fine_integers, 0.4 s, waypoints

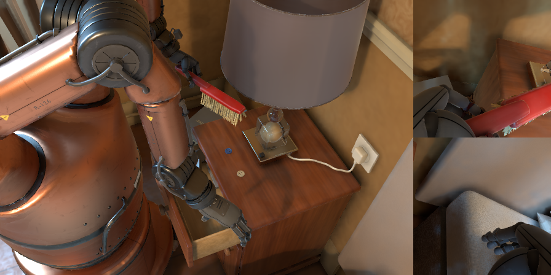R 428 27 732, 0 0 -100, 100 0 0, 81, tips 13 -10 103, 18 89 104, 3 90 105, -11 90 102. L 149 478 668, 57 -65 -50, -40 -76 52, 4, tips 12 -29 102, 15 -51 105, 3 -39 102, -10 -42 102. Camera 552 -374 1550, -25 58 -77, 92 40 0
42802,2686,73160,22208,22203,-15,8060,1251,-1033,10330,1776,8897,10428,330,8962,10529,-1056,8989,10218,14863,47814,66801,22487,-2336,9563,383,1199,-2861,10250,1548,-5125,10482,297,-3883,10249,-1015,-4164,10227

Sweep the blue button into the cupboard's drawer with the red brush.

42843,2660,73218,22210,22206,-12,8060,1251,-1032,10330,1776,8897,10428,329,8961,10529,-1056,8988,10219,22627,42456,65801,21491,-4971,8425,0,1107,-4047,9860,1637,-3599,9926,351,-3629,10094,-1016,-4160,10228
